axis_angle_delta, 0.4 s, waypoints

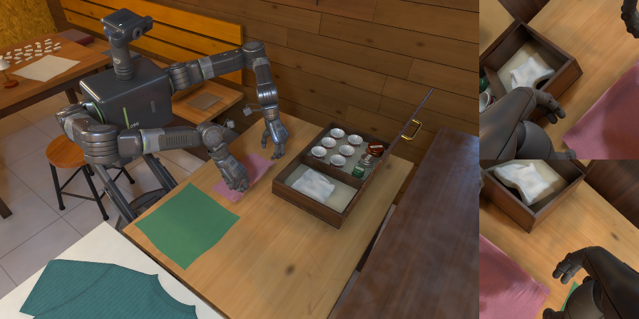R 537 70 86, -23 3 -97, 94 25 -22, 44, tips 15 17 124, 24 76 126, 6 76 125, -10 40 66, -22 39 59. L 511 286 84, -23 -6 -97, -97 12 22, 46, tips 15 -16 124, 24 -77 125, 6 -77 125, -10 -40 66, -21 -39 59. Base. Camera 1130 -452 899, -54 51 -67, 70 72 -2

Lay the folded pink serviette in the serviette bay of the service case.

right position: -2.3 -9.7 5.7; rotation: 0.04 -1.00 -0.01 7.2; gripper: 4.4; thumb: 0.0 0.0 0.0; index: -0.1 0.1 0.0; middle: 0.0 0.0 0.0; ring: 0.0 0.0 0.0; little: 0.0 0.0 -0.1
left position: -2.4 -3.7 4.1; rotation: 0.08 -0.29 -0.95 27.0; thumb: 0.0 0.0 0.0; index: 0.0 0.0 0.0; middle: 0.0 0.0 0.0; ring: 0.0 0.0 0.0; little: 0.0 0.0 -0.1
base: 0.0 0.0 0.0
